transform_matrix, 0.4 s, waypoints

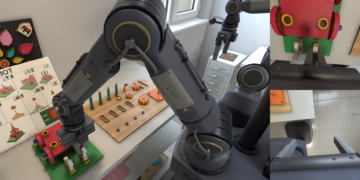R 251 -319 263, 0 0 -100, 0 -100 0, 110. L 381 433 67, 0 0 -100, 1 -100 0, 11. Base. Camera -23 580 600, 57 -59 -57, -71 -71 3
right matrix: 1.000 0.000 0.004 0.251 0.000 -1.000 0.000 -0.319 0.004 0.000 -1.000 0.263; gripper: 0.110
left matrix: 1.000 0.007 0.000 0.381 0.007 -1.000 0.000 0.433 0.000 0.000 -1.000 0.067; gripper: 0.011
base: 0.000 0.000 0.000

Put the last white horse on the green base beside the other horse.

right matrix: 1.000 0.001 0.004 0.251 0.001 -1.000 0.000 -0.319 0.004 0.000 -1.000 0.263
left matrix: 1.000 0.005 -0.001 0.381 0.005 -1.000 0.000 0.431 -0.001 0.000 -1.000 0.066; gripper: 0.000
